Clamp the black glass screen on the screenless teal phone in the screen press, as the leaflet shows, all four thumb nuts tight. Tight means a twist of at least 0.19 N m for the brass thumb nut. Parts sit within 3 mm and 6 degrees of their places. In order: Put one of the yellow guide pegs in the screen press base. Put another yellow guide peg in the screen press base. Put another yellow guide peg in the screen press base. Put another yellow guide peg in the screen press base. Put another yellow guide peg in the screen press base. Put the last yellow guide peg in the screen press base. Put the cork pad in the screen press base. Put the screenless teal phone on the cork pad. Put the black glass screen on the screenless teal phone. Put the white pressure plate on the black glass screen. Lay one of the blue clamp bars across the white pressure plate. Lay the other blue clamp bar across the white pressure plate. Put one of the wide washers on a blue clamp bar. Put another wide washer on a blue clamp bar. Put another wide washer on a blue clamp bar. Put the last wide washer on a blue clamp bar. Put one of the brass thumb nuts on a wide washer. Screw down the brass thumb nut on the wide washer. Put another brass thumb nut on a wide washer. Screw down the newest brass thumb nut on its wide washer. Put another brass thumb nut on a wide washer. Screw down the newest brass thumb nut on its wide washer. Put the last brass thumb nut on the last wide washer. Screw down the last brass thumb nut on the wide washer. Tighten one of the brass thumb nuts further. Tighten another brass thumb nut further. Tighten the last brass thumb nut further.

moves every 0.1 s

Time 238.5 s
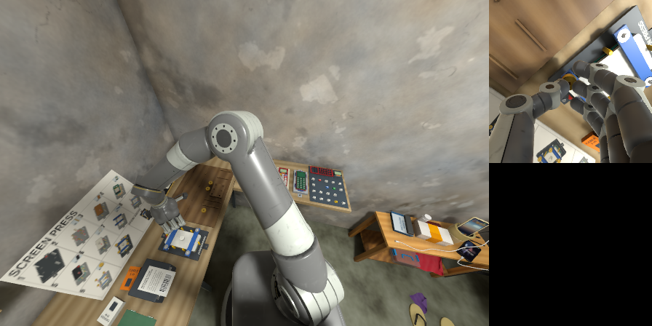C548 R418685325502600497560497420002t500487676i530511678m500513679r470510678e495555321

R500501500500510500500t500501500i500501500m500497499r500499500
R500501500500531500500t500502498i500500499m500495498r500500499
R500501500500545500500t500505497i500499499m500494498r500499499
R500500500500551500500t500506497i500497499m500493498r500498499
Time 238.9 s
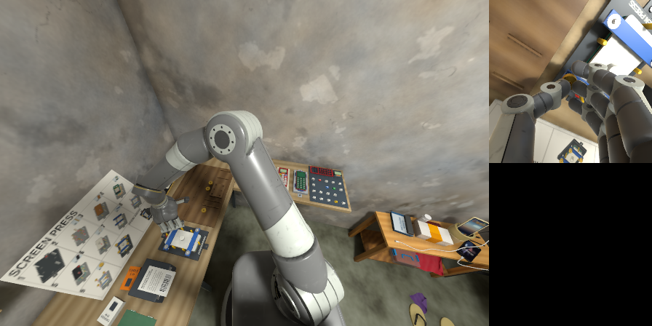C548 R418685325501600497534497406001t500488676i530510677m500512679r470508678e494553319

R500500500500553500500r500498499
R500500500500553500500
R500500500500552500500
R500501500500552500500
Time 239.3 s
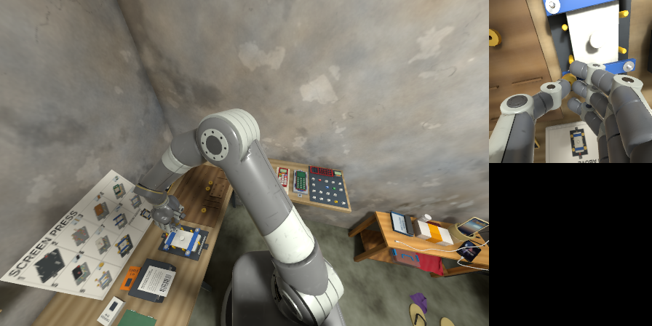C548 R418685325498600497446496416001t500488675i530507677m500512679r470506677e492550312

R500501500500552500500
R500500500500552500500
R500500500500552500500m500494497e489494479
R500501500500552500500
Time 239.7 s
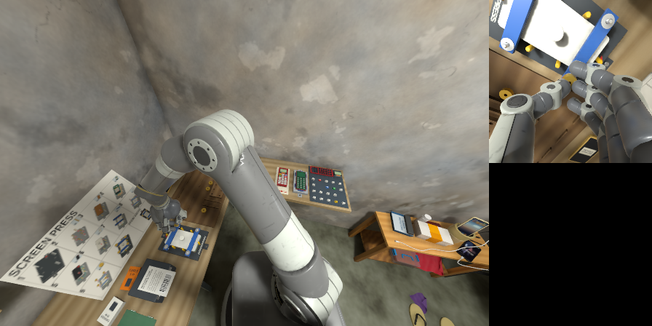C548 R418685325496600499404496472001t500488675i530507677m500512679r470506677e488547304

R500501500500553500500
R500500500500555500500
R500500500500555500500
R500500501500555500500
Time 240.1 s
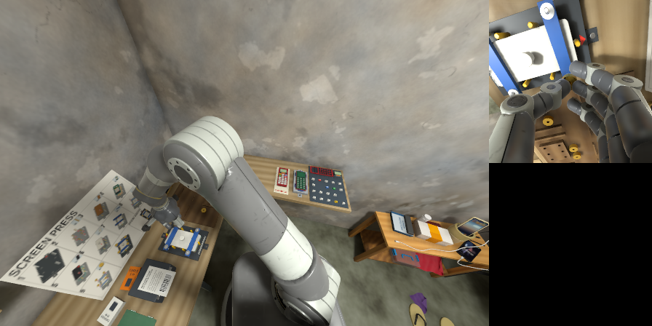C548 R418685325497600502421496561001t500488675i530507677m500513679r470506677e483545295

R500500501500555500500
R500500501500554500500
R500500500500555500500
R500500500501555500500
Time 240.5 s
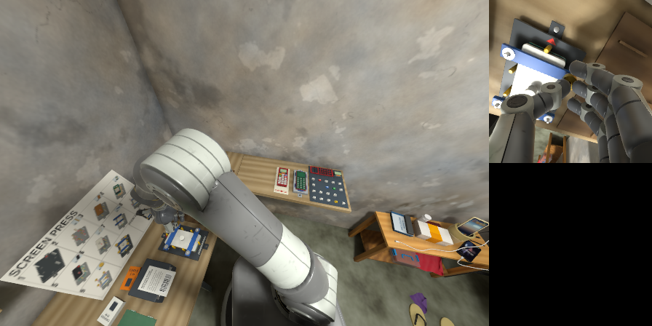C548 R418685325500600503494497600001t500488675i530507677m500512679r470506677e478546287

R500500500501554500500
R500500500500554500500
R500500501500555500500
R500500501500552500500
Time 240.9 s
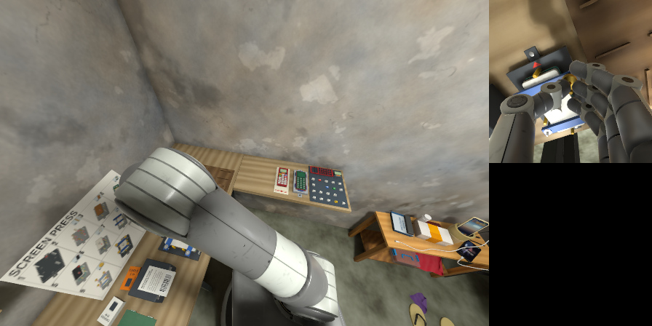C548 R418685325502600502563497578001t500488675i530507677m500513679r470506677e473548279

R500500500501542500500t500503498i500503500m500496498r500503500
R500500501501529500500t500497500i500506501m500500499r500507501
R501500501500515500500t500494500i500508501m500503499r500509501
R501500500t500493501i500507501m500503499r500507501
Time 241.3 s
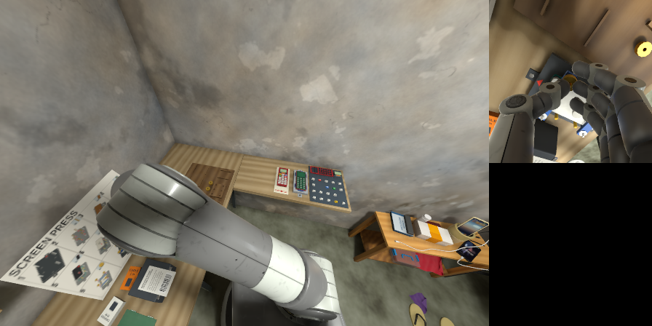C548 R418685325503600501595497530004t500486675i530512677m500513678r470512677e471550275

Rt500495501m500503500
hold
R500500500500497500500
R500499500500487500500
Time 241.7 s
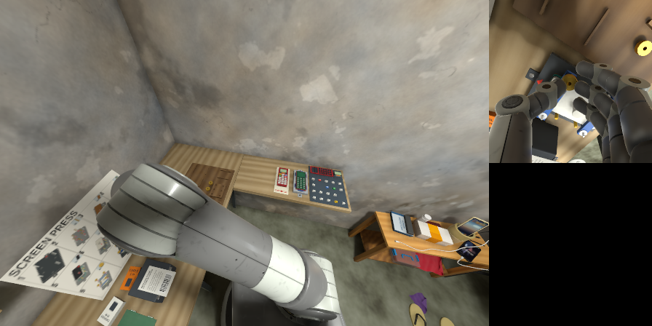C548 R418685325503600501595497531011t500482676i530516678m500516678r470515678e471550275

R500498500500474500500
R501499500500460500500
R501500500500449500500
R500500501500446500500
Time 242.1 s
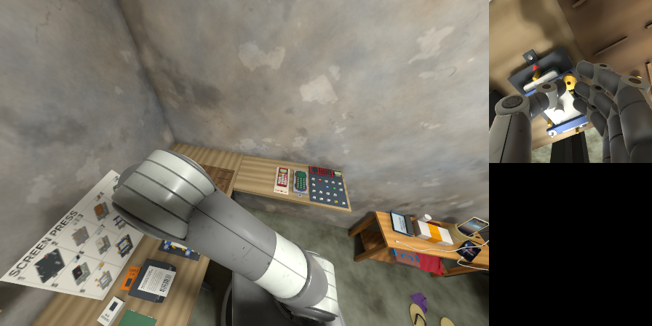C548 R419685325502600503562497579011t500482676i530516678m500516678r470516678e474547280

R499499501500445500500
R499500500500445500500
R500500500500446500500
R500500499500446500500
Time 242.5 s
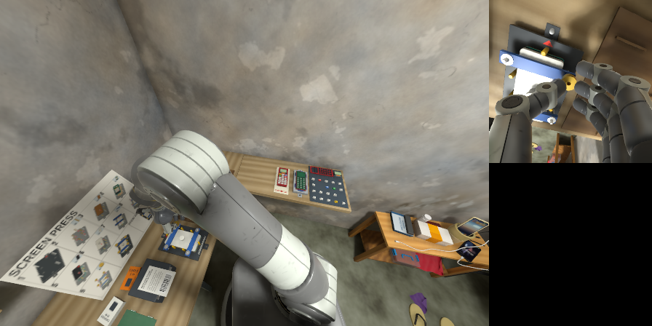C548 R418685325500600504491496600011t500482676i530516678m500516678r470516678e479546288

R500499500500445500500
R500499500500445500500
R500500500499446500500e510501518
R500500500499446500500
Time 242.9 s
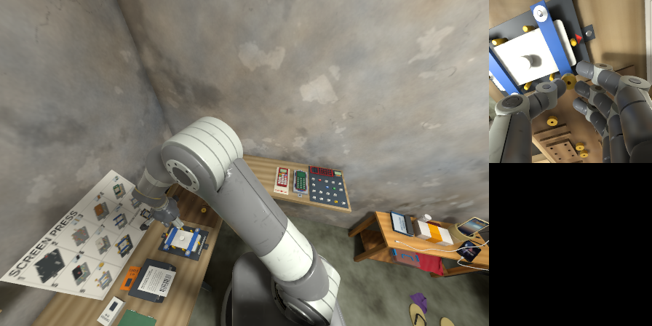C548 R418684325497600503419496559011t500482676i530516678m500516678r470516678e484545296

R500500500500445500500
R500500500500446500500
R500500499500448500500
R500500500500448500500
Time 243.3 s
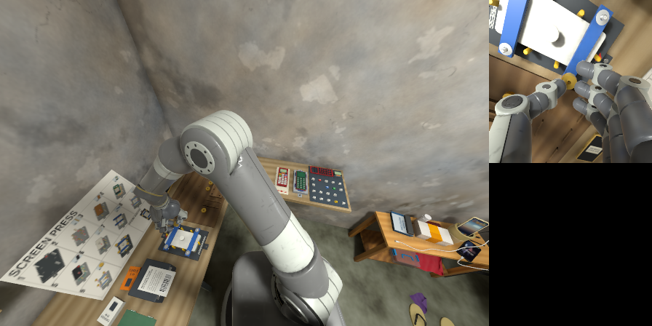C548 R418684325496600499405496470011t500482676i530516678m500516678r470516678e489547305

R501500500500448500500
R501500500500448500500
R501500499500448500500
R500500499500448499500
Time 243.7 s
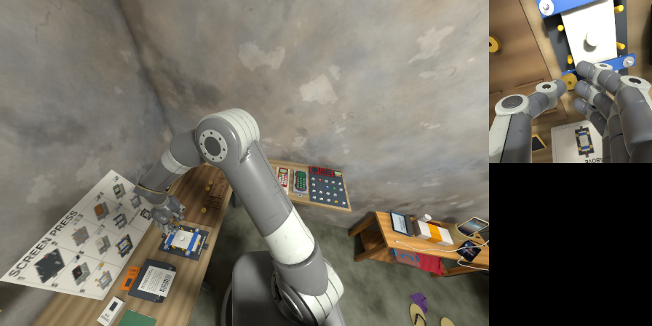C548 R418684325498600497448497415011t500482676i530516678m500516678r470516678e492550313

R500500500500448500500t500502500i500499500m500499500r500499500
R501501501500448500500t500505500i500495500m500495500r500496500
R501501500500448500500
R500501499500455500500t500505500i500495500m500495500r500496500
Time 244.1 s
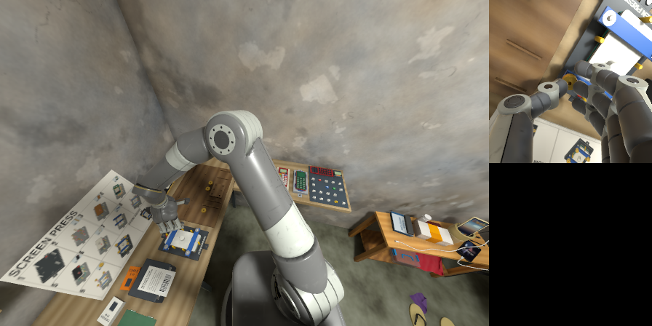C548 R418685325501600497526497404006t500484676i530514678m500514678r470514678e495554320

R500501500500466500500t500505500i500495500m500499500r500496500
R501501501500486500500t500505500i500495500r500496500
R500500500500510500500t500500499r500496500
R500501499500531500500t500502499i500500499m500496499r500500499
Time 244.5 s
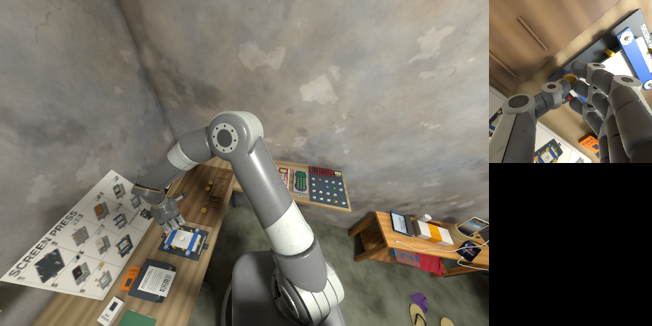C548 R418685325502600497559497419002t500488676i530508678m500514679r470509678e495555321

R501501500500545500500t500505497i500500499m500494498r500500499
R501500500500551500500t500507497i500499499m500494498r500499499
R500500500500553500500
R500500500499553500500
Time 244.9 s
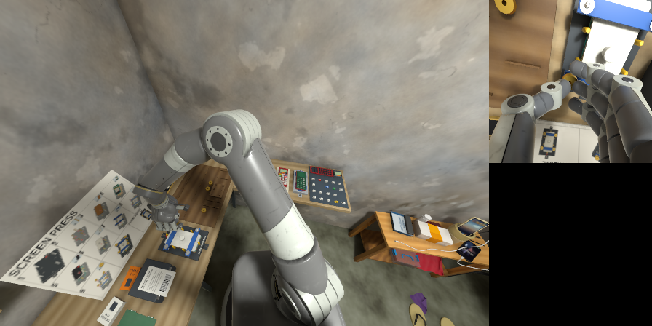C548 R418685325499600497494497400001t500488676i530507677m500513679r470508677e493552316

R500500500499552500500
R500500500500552499500e490491480
R500500499500552499500
R500500499500552500500
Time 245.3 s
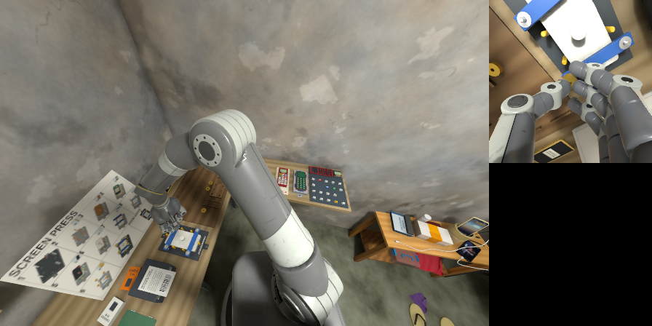C548 R418685325497600498417497444001t500488676i530507677m500513679r470507677e490548308

R500500500500552500500
R500500500500552500500
R499500500500553500500
R499500500500555500500
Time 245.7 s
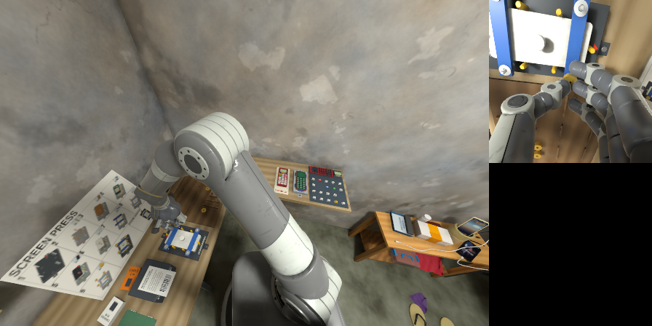C548 R418685325496600500401496512001t500489676i530507677m500513679r470507677e486546300

R499500500500555500500
R499500500501555500500
R499500500501555500500
R499500501500554500500
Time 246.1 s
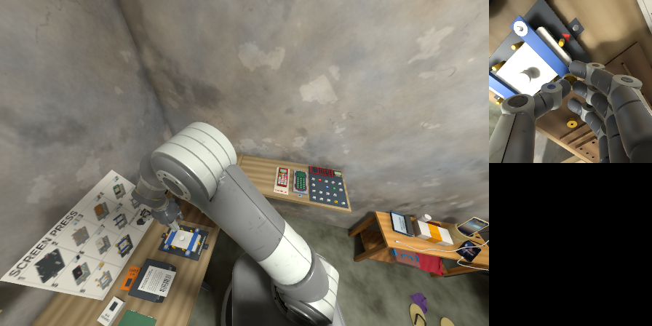C548 R418685325498600503453496588001t500489676i530507677m500513679r470507677e481546291

R500500501500554500500
R500500501500555500500
R500500501501555500500
R500500501501555500500
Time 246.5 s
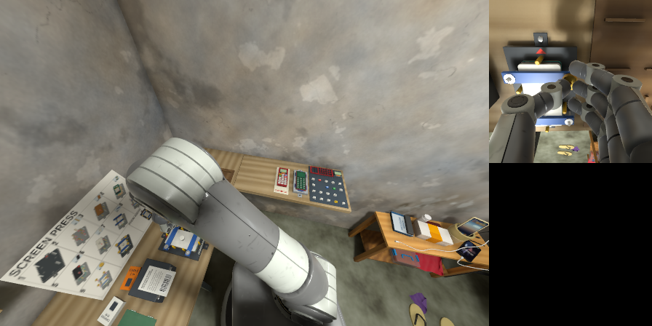C548 R418685325501600503536497593001t500488676i530507677m500513679r470507677e476547283

R500500501500555500500
R500500501500552500500
R500500501501542500500t500503498i500503500m500497498r500503500
R500500501501526500500t500497500i500507501m500500499r500506501
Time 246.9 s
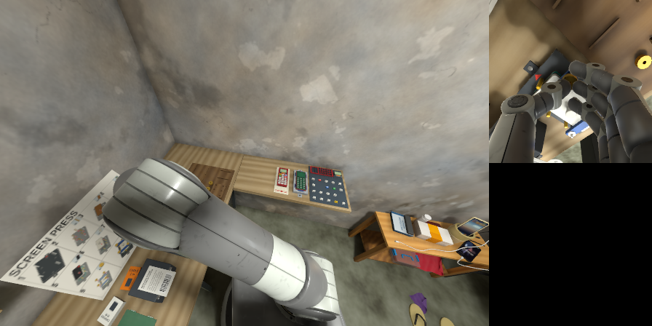C548 R418685325503600501588497548001t500489676i530507677m500513679r470507677e471549276

R501499501500501500500t500494500i500509501m500503499r500508501
R501499501500478500500t500493500
R501499500500460500500t500495501r500504501
R500500500500449500500
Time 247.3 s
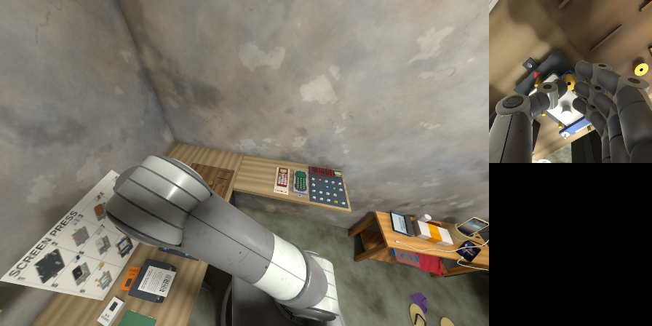C548 R418685325502600502577497564009t500483675i530515678m500516678r470515678e473548278

R500500500500446500500
R500499500500446500500
R500499500500445500500
R500500500500445500500
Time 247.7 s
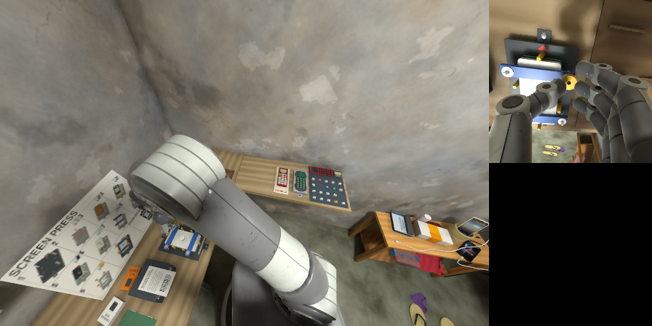C548 R418685325500600504502496600011t500482676i530516678m500516678r470516678e478546286

R500500500500446500500
R500500500500445500500
R500500500500445500500
R500500500499446500500
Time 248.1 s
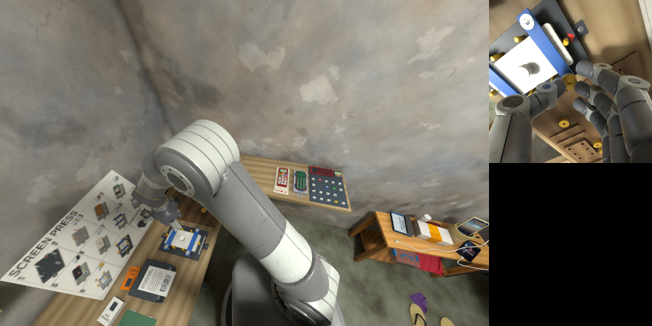C548 R418685325497600503426496567011t500482676i530516678m500516678r470516678e483545295

R500500500499446500500e510502518
R500500500500446500500
R500499499500446500500
R500499500500448500500
